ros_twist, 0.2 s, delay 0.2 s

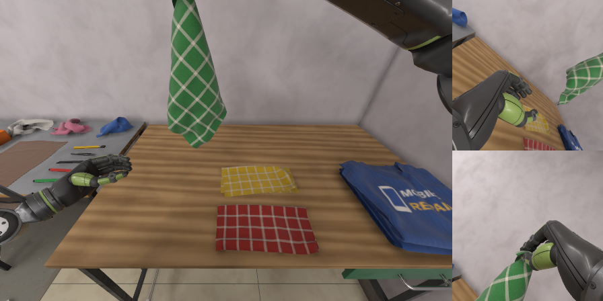R 553 93 1352, 71 41 -57, 50 28 82, 0, tips 13 38 124, 21 50 126, 5 50 125, -12 47 122, -27 49 109. L 449 264 998, 26 -97 -2, -97 -26 -1, 34, tips 15 -22 124, 21 -71 126, 4 -71 125, -13 -72 122, -28 -74 109. Base. Head 0 36. Camera 123 2 1296, 80 0 -60, 0 -100 0

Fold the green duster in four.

right_twist: {linear: {x: 0.000, y: 0.000, z: 0.000}, angular: {x: 0.00, y: 0.00, z: 0.00}}
right_gripper: {position: 0.000}
right_thumb: {thumb_x: 0.000, thumb_y: 0.000, thumb_z: 0.000}
right_index: {index_x: 0.000, index_y: 0.000, index_z: 0.000}
right_middle: {middle_x: 0.000, middle_y: 0.000, middle_z: 0.000}
right_ring: {ring_x: 0.000, ring_y: 0.000, ring_z: 0.000}
right_little: {little_x: 0.000, little_y: 0.000, little_z: 0.000}
left_twist: {linear: {x: 0.000, y: 0.000, z: 0.000}, angular: {x: 0.00, y: 0.00, z: 0.00}}
left_gripper: {position: 0.034}
left_thumb: {thumb_x: 0.000, thumb_y: 0.000, thumb_z: 0.000}
left_index: {index_x: 0.000, index_y: 0.000, index_z: 0.000}
left_middle: {middle_x: 0.000, middle_y: 0.000, middle_z: 0.000}
left_ring: {ring_x: 0.000, ring_y: 0.000, ring_z: 0.000}
left_little: {little_x: 0.000, little_y: 0.000, little_z: 0.000}
cmd_vel: {linear: {x: 0.000, y: 0.000}, angular: {z: 0.00}}
head: {pan: 0.00, tilt: 0.00}
